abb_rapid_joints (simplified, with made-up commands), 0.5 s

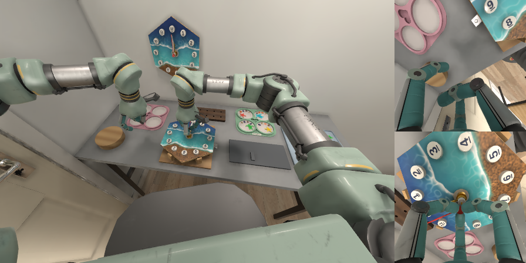R joints 87 16 -89 91 -128 110 115, 508 -31 95, 0 0 -100, -24 97 0, 7, tips 0 -11 132, 10 5 132, -11 6 132. L joints 105 31 -105 102 -122 106 -85, 520 178 151, 10 16 -98, -49 -85 -19, 46, tips 0 -29 102, 28 -16 147, -28 -16 147. Torso joints 374. Base. Camera 104 -10 555, 64 -10 -76, -15 -99 0
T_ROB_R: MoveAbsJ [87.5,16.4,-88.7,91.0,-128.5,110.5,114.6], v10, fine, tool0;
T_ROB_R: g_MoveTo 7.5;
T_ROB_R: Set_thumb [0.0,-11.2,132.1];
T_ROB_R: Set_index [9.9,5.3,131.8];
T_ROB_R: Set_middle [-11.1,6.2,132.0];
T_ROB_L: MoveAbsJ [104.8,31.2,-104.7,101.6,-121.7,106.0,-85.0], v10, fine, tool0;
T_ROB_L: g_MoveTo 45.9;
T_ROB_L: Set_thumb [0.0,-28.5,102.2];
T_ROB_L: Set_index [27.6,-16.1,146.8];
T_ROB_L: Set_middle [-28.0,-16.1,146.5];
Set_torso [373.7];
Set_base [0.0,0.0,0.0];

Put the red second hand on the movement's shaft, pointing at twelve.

T_ROB_R: MoveAbsJ [87.0,15.7,-88.1,90.2,-128.9,110.6,117.4], v20, fine, tool0;
T_ROB_R: g_MoveTo 0.0;
T_ROB_R: Set_thumb [0.0,-8.8,130.0];
T_ROB_R: Set_index [5.6,2.9,129.0];
T_ROB_R: Set_middle [-6.7,3.6,128.7];
T_ROB_L: g_MoveTo 45.8;
T_ROB_L: Set_thumb [0.0,-28.3,101.8];
T_ROB_L: Set_index [27.5,-16.5,146.7];
T_ROB_L: Set_middle [-27.9,-16.9,146.8];
Set_base [0.0,-0.1,0.0];
